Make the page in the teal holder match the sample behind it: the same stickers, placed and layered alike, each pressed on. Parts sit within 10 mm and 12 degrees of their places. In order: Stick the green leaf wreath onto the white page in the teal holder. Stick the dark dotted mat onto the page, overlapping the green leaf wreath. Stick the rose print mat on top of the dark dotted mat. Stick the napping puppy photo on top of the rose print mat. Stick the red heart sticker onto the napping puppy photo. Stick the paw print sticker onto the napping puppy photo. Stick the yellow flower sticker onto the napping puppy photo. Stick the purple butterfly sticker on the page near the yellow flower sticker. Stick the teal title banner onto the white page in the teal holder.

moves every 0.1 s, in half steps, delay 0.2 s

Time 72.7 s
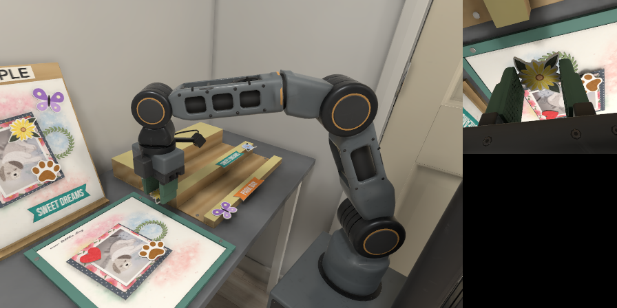C527 R469588363501600500582500443041e555532368

R439538448
R459552465
R479550482
R492540494
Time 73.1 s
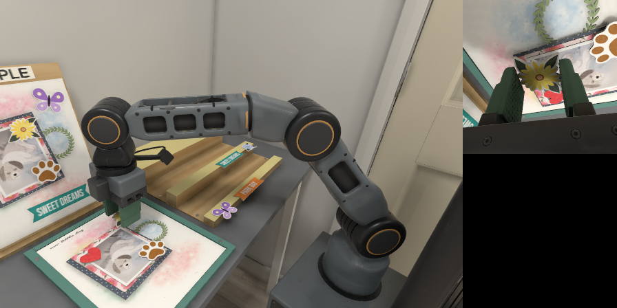C527 R454595349501600500582499442041e538544362

R499526501
R500514503
hold
R500502500
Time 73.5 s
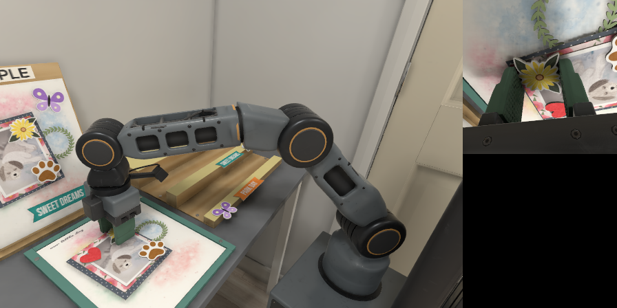C527 R453601349500600500582500442041e536545361

hold
hold
R500500500500500500510
R500500500500500500508
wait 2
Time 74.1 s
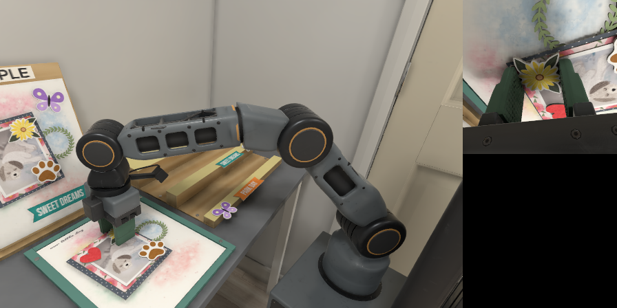C527 R453602349500600500582500442041e536545361

R500496500
R500490500
R500488500500500500496
R500492500500500500496
